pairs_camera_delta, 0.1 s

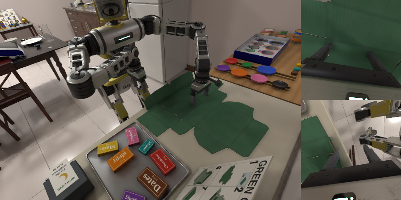R -59 -70 880, 17 74 66, -63 -43 65, 75. L 279 -7 887, 11 77 63, -76 47 -44, 110. Base. Camera 604, -10 -76 -64

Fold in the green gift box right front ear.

R: position x=-3 y=+0 z=+0 rotation rx=+0.0 ry=-1.0 rz=+0.8 | L: position x=+0 y=+10 z=+13 rotation rx=+0.5 ry=+0.1 rz=+0.7 | base forward=+0 left=+0 turn_left=+0.0
